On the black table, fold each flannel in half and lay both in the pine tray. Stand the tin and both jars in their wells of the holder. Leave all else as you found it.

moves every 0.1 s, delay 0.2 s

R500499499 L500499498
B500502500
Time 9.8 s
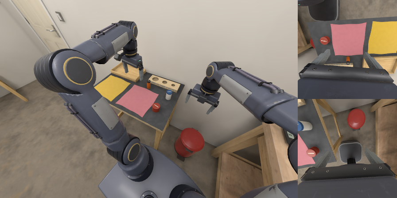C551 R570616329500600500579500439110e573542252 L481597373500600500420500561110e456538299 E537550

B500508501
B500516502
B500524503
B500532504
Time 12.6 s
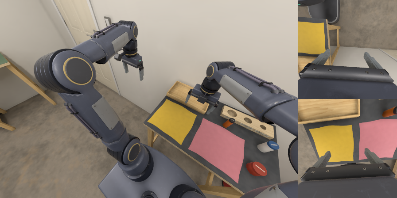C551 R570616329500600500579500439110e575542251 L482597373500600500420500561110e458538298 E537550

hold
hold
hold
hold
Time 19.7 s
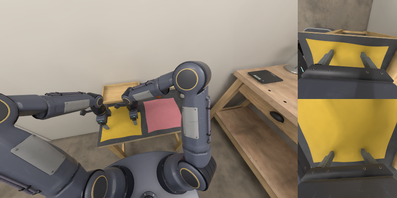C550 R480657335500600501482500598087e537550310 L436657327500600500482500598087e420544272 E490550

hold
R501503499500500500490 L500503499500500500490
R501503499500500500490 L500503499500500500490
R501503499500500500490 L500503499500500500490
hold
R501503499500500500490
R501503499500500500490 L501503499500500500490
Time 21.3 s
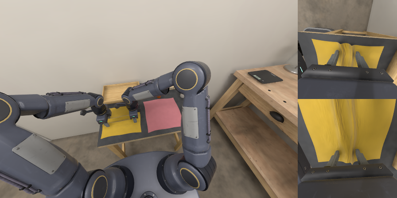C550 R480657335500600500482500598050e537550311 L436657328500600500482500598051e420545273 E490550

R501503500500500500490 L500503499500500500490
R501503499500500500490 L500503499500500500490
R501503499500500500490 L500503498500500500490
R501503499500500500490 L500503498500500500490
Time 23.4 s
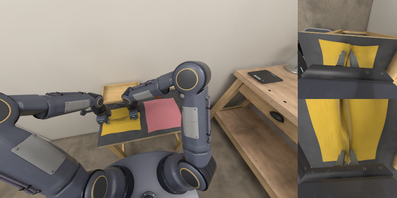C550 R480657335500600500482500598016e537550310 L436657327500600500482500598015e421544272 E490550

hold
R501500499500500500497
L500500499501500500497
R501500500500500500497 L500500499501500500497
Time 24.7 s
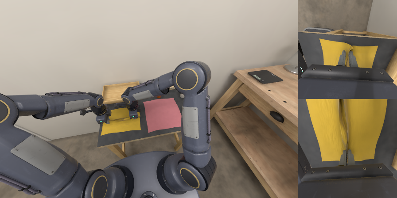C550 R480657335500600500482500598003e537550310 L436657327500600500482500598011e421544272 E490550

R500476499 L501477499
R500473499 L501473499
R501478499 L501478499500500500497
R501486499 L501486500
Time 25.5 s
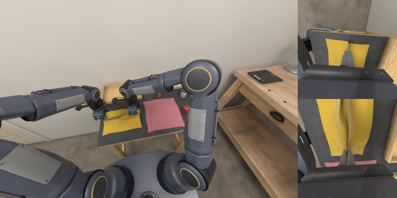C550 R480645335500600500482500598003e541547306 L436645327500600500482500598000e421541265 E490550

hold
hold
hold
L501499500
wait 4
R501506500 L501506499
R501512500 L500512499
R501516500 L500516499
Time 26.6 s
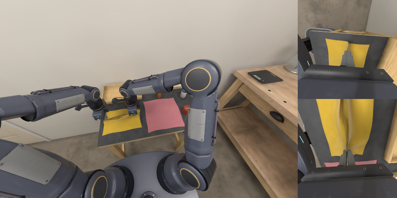C550 R480645335500600500482500598003e541547306 L436645327500600500482500598000e421541264 E490550

R500514500 L500514499
R501509499 L500509498
hold
L501500499
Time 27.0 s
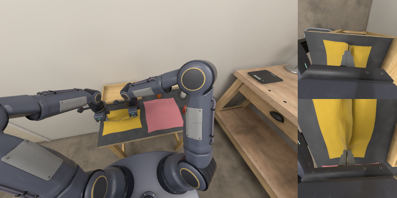C550 R480651335500600500482500598003e539548308 L436651327500600500482500598000e421543268 E490550

hold
hold
hold
hold
R500499499500500500527 L501499499500500500530
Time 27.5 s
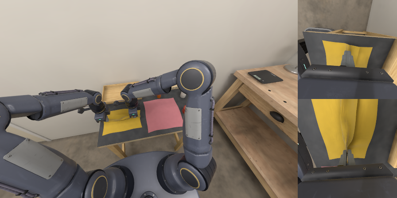C550 R480652335500600500482500598003e539549308 L436652327500600500482500598000e421543269 E490550

hold
hold
R501500499
hold
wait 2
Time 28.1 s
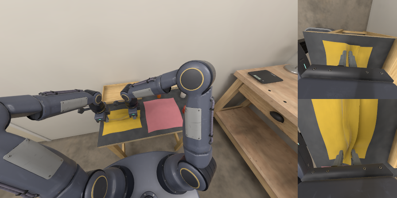C550 R480652335500600500482500598030e539549308 L436652327500600500482500598014e421543269 E490550

hold
R501498500 L500498499
R501492500 L500492499
R500486499 L501487500
R500483499 L501483500
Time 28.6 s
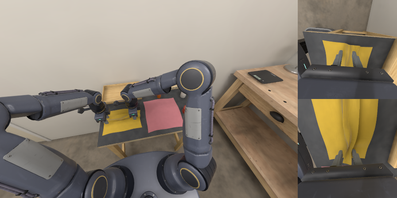C550 R480651335500600500482500598030e539549308 L436651327500600500482500598030e421543268 E490550

R501485499 L501485499
R501491499 L501490499
hold
L500499500
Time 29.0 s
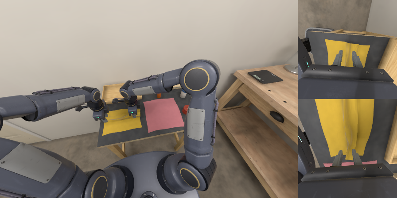C550 R480646335500600500482500598030e541547307 L436646327500600500482500598030e421542265 E490550

hold
hold
hold
hold
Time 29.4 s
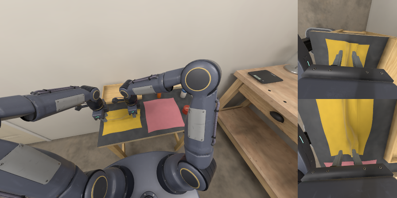C550 R480645335500600500482500598030e541547306 L436645327500600500482500598030e421542264 E490550

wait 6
R502500506500501500484 L500500508500500500484
R504501514 L499501519
R507503523 L497504531
R508506527 L496507537
R507513521 L497514530
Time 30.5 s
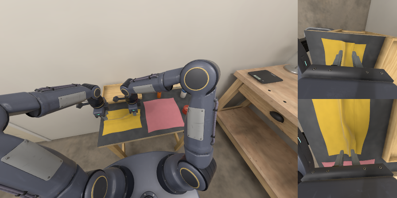C550 R481646339500600500482500598015e541548308 L435645333500600500482500598029e421543268 E490550

R505520512 L499520518
R502519504 L500519506
R501516500 L500514501
L500508499
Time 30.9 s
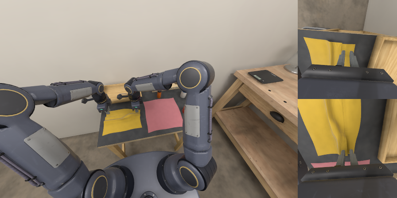C550 R483652347500600500482500598014e540551312 L434652343500600500482500598014e421548280 E490550

R501502499
hold
hold
R500500499
R500502499 L501501499
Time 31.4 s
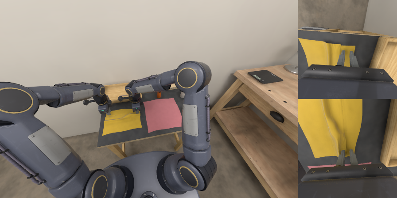C550 R483655347500600500482500598014e539553314 L434655343500600500482500598014e421549282 E490550

hold
R501502499 L501502499
hold
R501501499 L500501499
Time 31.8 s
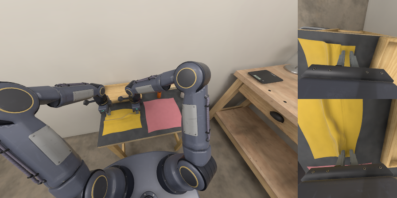C550 R483656347500600500482500598014e539553314 L434656343500600500482500598014e421549282 E490550

R501501500 L500501499
hold
L501501500
hold
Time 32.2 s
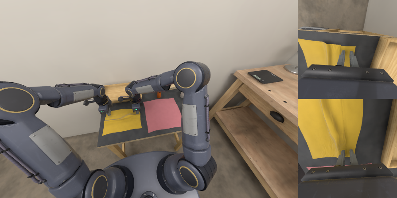C550 R483656347500600500482500598014e539553314 L434656343500600500482500598014e421549283 E490550

R500500499
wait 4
L500500499
hold
R501501499 L500501499
L501501499
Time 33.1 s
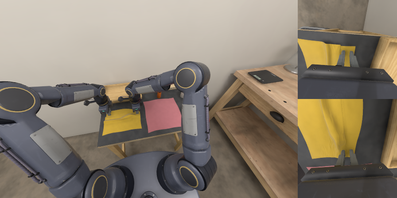C550 R483656347500600500482500598014e539553314 L434657344500600500482500598014e421550283 E490550

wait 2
R500501501 L500500500
R499501504 L499501502
R497501509 L497501505500500499500
R495501514 L494500509
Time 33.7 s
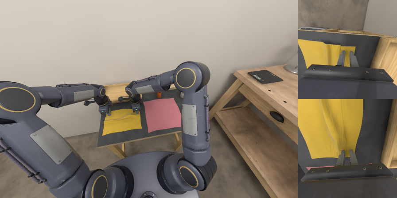C550 R483656347500600500482500598014e539553315 L434657344500600500482500598014e421550283 E490550

R494501518 L492501512
R494500520 L492501512
R494501520 L492500512
R494501519 L492500512
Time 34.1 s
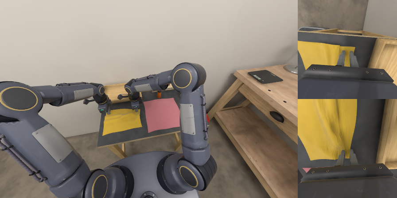C550 R481657352500600499482501598014e537556317 L432657347501600500482501598014e420551285 E490550

R495500516 L493500510
R496500513 L495501507
R498500508 L497500505
hold
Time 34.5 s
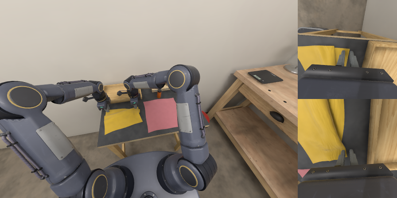C550 R479657360500600499482501598014e534560320 L429657351501600499482501598014e419553288 E490550

hold
hold
hold
R500493499 L500493500
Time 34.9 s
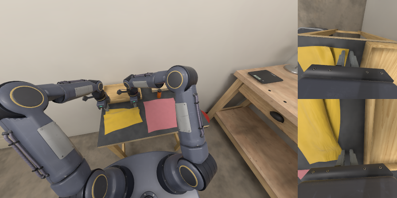C550 R478657362500600500482500598014e534561321 L428657352501600500482501598014e419554289 E490550

R500485499 L500485499
R500475495 L502475495
R502471488 L504470489
R503477474 L508475475
R503487461500499500500 L512486462500500501500
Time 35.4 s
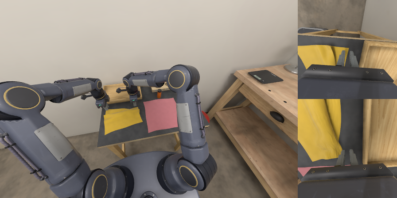C550 R478652361500600500482500598014e535559319 L428652352501600500482500598014e419552285 E490550

R503495451 L514495454
R504498451 L514498454
R504499461500500501500 L511499462
R503500474 L508500474500500500500
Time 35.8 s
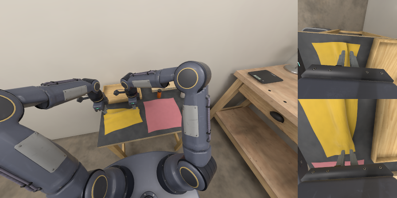C550 R479645347500600500482500598014e539551311 L432645339500600500482500598014e420545273 E490550

R502500487500500500500 L504500487
R501500494
hold
hold
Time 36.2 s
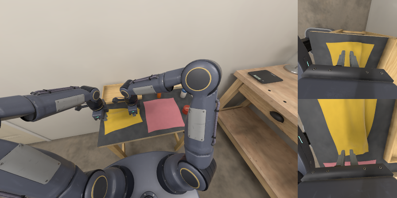C550 R480645336499600501482499598014e541547306 L435645327500600501482499598014e421542264 E490550

hold
R504500498 L504500491
R509501496 L507501481
R515503493 L511503469
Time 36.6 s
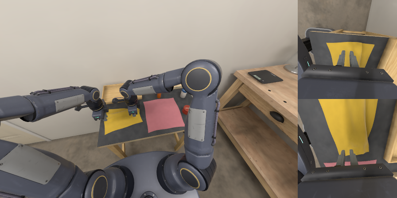C550 R480645335500600501482499598014e541547306 L435645327500600500482500598014e421542264 E490550

R517506492 L513506463
R514514493 L511514469
R509520496 L506520482
R504521498 L502520492
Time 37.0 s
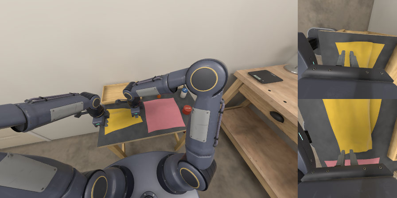C550 R485647333500600501481499598014e544545305 L439647316500600501482499598014e421540257 E490550

R502516499 L501515497
L501508499
R500502499
hold
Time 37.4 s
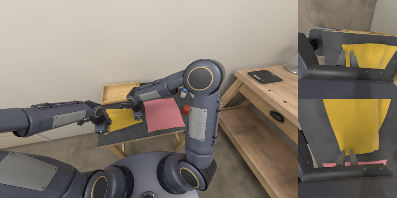C550 R487655332500600500481500598014e543547307 L441654312500600500482500598014e421540260 E490550

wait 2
R501500499 L500501500
R501501499
L501502499
R501501500 L501501499
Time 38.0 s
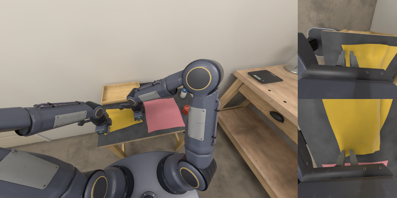C550 R487655332500600501482499598014e543547307 L441655312500600500482500598014e421540261 E490550

R501501500 L501501499
R500501499 L500501499
R500501499
R501501499
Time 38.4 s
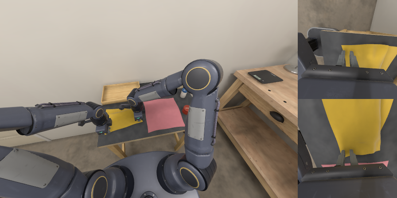C550 R487656332500600501482499598014e542547308 L441656312500600500482500598014e421541261 E490550

L501500499
hold
hold
hold
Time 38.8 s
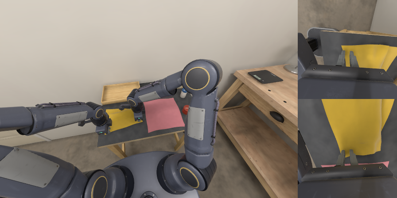C550 R487657332500600500482499598014e542548308 L441657312500600500482500598014e421541262 E490550

R500500499
L500500499
R500501499 L500501499
hold
R501501500 L501501500
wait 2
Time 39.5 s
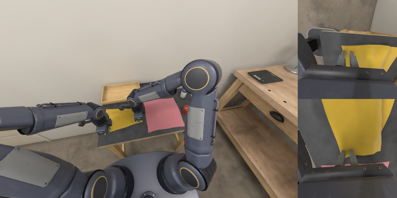C550 R487657332500600501481499598014e542548308 L441657312500600500482500598014e421541262 E490550

R501501499 L501500499
R501501495 L500500497
R501501490 L500501494
R501501482 L499500490
R501501476 L497500487
R502501474 L497501486
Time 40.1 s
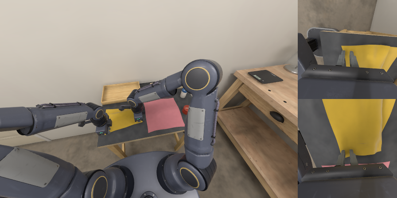C550 R487657331500600501482499598014e542547307 L441657311500600501482499598014e421541261 E490550

R502501474 L497501486
R502501474 L497501486
R501501474 L497501485
R501501474 L497501485
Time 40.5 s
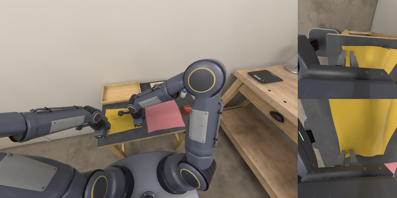C550 R487657322499600501482499598014e542545303 L439657307500600501482499598014e421540257 E490550

R501501474 L497501486
R502501478 L498501488
R502501484 L499500490
R502501491
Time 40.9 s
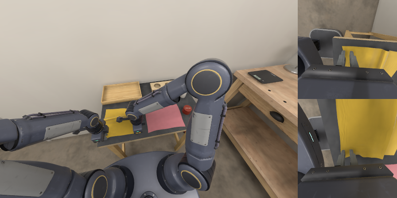C550 R487657313499600501482499598014e542543300 L438657302500600501482499598014e421539253 E490550

hold
R501501497 L500501499
hold
R501500497 L500499499
